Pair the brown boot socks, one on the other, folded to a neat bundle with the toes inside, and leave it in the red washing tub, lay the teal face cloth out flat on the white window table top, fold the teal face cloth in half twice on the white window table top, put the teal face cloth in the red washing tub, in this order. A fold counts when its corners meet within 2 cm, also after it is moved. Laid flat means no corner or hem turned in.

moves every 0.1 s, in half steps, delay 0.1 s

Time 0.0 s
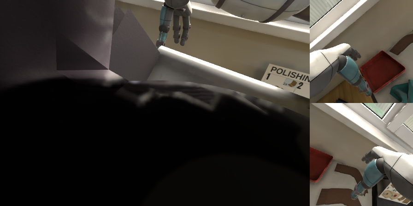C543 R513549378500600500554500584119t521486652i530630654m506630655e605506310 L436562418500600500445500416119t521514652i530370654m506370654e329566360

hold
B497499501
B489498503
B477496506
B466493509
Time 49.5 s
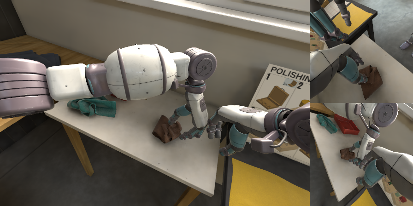C543 R552591314500600500481500598035t521530653i530585655m506586654e598509184 L531612339466592517428462558069t521486656i531398659m505394657e427560317

Li500493498
Li500497499
L502490499
L506472498
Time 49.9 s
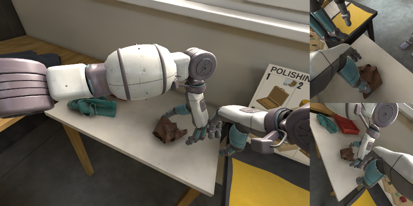C543 R552591314500600500481500598035t521530653i530585655m506586654e598509184 L531612339466592517428462558108t521506653i530378655m506378654e427560317

L501456502497496492500
L486450508491490482500
L471454515489486476500
L463464518489484473500e423528512
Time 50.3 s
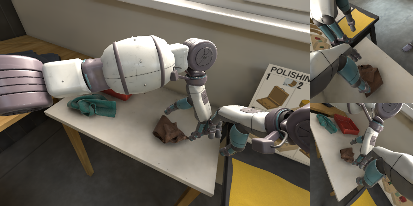C543 R552591313500600500481500598035t521530653i530585655m506586654e598509184 L531604339471595514424469557108t521507653i530378654m506378654e423560318

L462474517488484471500
L462478517488486471500
L468482514492486476500
L476486511494488482500
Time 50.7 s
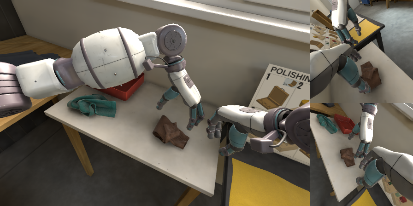C543 R552591314500600500481500598035t521530653i530585655m506586654e598509184 L524597343491599504414490549108t521507653i530378654m506378654e407567319

L485492507496494488500
hold
hold
hold
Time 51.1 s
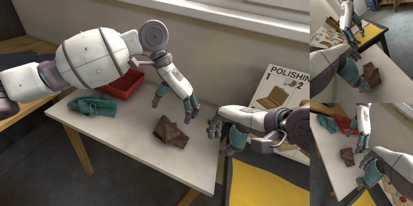C543 R552591314500600500481500598035t521530653i530585655m506586654e598509184 L521595344500600501411500545108t521507653i530378654m506378654e400571318

hold
R495502504t500498500i500502500m500502500 L480498510t500501500i500499500m500498500
R490504510500498500500t500495500i500506500m500505500 L459496522500498500500t500504500i500497500m500495500
R484504515497494500500t500491500i500509500m500509500 L435496537t500505499i500498501m500494500
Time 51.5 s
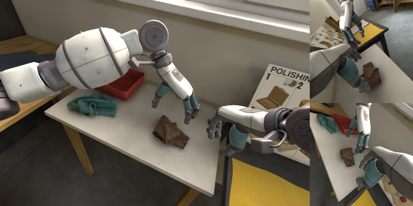C543 R552591314500600500481500598035t521530653i530586655m506586654e598509184 L520595345500600501411499545109t521507653i530377654m506378654e399570318

R477506520497492500500t500490500i500510500m500510500 L421494546i500498500
R477506523497492500500t500489500i500511500m500511500 L414492552i500497500
R474508525497492500500t500489500i500511500m500511500 L412492550
R461512535497488500500t500489500i500510500m500510500 L414492549
